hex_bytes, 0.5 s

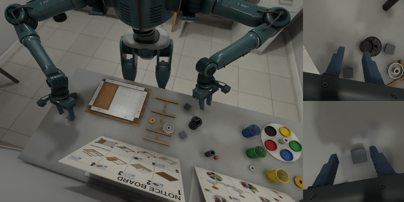R -437 708 278, -17 91 -38, -92 0 40, 60. L 265 623 295, 24 91 -34, -82 0 -57, 34. Base. Camera 775, 1 89 45, 100 -1 0

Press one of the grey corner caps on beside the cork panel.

71C85597B7F77FE81B958800800800800800800B04800800800
